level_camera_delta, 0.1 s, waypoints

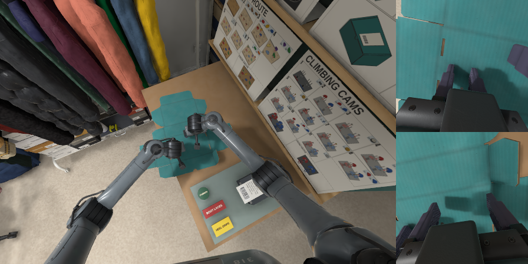R -17 813 311, -4 98 19, 96 -1 27, 89. L -120 837 230, -8 96 28, 96 0 26, 30. Base. Head -9 69. Camera 855, 0 93 36, 100 0 0

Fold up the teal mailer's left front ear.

R494513503501500500501 L500508498500500500501 B500500500 E500500
